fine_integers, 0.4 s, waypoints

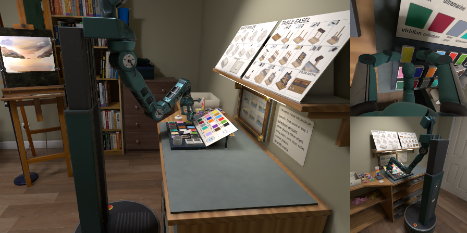R 454 252 875, 6 -21 -98, -32 -93 18, 34, tips 0 -27 145, 24 14 152, 19 -11 99. Base. Camera 196 -1091 1361, 12 94 -32, 99 -12 3
45380,25161,87518,29015,-4642,1439,3439,0,-2704,14498,2416,1395,15245,1866,-1077,9872,0,0,0

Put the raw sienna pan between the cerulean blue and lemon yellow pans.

45886,24960,88990,29155,-2893,2538,3415,0,-2728,14437,2459,1362,15261,1834,-1117,9866,-6,0,-5
